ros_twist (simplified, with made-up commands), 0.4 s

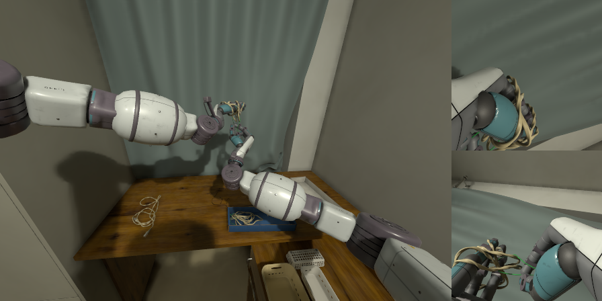R 879 -43 597, 73 41 54, 42 -90 12, 0, tips 22 50 150, 26 64 151, 9 54 86. L 891 -67 690, 41 -89 18, -91 -42 0, 0, tips 23 -49 155, 31 -65 156, 6 -62 154. Base. Head 0 23. Camera 178 0 771, 92 0 -39, 0 -100 0

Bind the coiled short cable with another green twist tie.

right_twist: {linear: {x: 0.003, y: -0.005, z: 0.003}, angular: {x: 0.00, y: 0.00, z: 0.00}}
right_gripper: {position: 0.000}
right_thumb: {thumb_x: 0.002, thumb_y: 0.007, thumb_z: -0.002}
right_index: {index_x: 0.002, index_y: -0.009, index_z: -0.001}
right_middle: {middle_x: 0.000, middle_y: 0.000, middle_z: -0.013}
left_twist: {linear: {x: 0.000, y: 0.000, z: 0.000}, angular: {x: 0.00, y: 0.00, z: 0.00}}
left_gripper: {position: 0.000}
left_thumb: {thumb_x: 0.000, thumb_y: 0.000, thumb_z: 0.000}
left_index: {index_x: 0.000, index_y: 0.000, index_z: 0.000}
left_middle: {middle_x: 0.000, middle_y: 0.000, middle_z: 0.000}
cmd_vel: {linear: {x: 0.000, y: 0.000}, angular: {z: 0.000}}
head: {pan: 0.00, tilt: 0.00}
